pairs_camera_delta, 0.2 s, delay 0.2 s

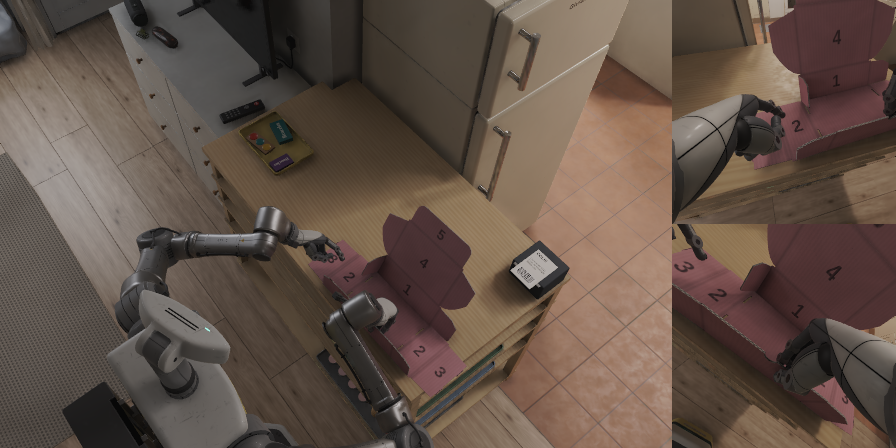R 104 283 1813, -13 66 74, 71 -46 54, 0, tips 17 42 133, 25 55 134, 6 54 133, -12 53 130. L -43 127 1904, 21 86 47, -75 45 -48, 0, tips 27 -85 102, 31 -119 131, 6 -44 70, -11 -41 64. Base. Camera 2549, -2 -55 -84

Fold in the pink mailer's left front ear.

R: position x=-2 y=+8 z=+9 rotation rx=-0.6 ry=-0.3 rz=+0.1 thumb thumb_x=+6 thumb_y=+40 thumb_z=-23 index index_x=-6 index_y=-22 index_z=-12 middle middle_x=-1 middle_y=-9 middle_z=-5 ring ring_x=+0 ring_y=-5 ring_z=-2 | L: position x=-45 y=+19 z=-19 rotation rx=+0.2 ry=-0.1 rz=+1.1 thumb thumb_x=+0 thumb_y=+0 thumb_z=+0 index index_x=+0 index_y=-1 index_z=+0 middle middle_x=+0 middle_y=+0 middle_z=-1 ring ring_x=+0 ring_y=+0 ring_z=+0 | base forward=+0 left=+0 turn_left=+0.0
